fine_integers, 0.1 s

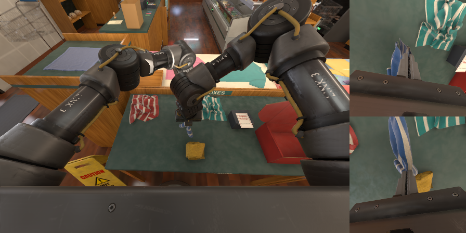R 457 -71 997, 30 -9 -95, -4 -100 8, 2. L 607 -78 995, 6 -18 -98, -5 -98 18, 2. Base. Head 0 54. Camera 126 -2 1503, 58 0 -81, 0 -100 0
45668,-7107,99744,30139,-466,4731,199,60733,-7785,99508,29592,-599,967,236,0,0,0,-9,9499

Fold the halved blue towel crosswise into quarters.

40193,-6201,102428,30110,-465,4688,0,55257,-6980,102189,29568,-621,940,0,-1,0,2,-18,9490
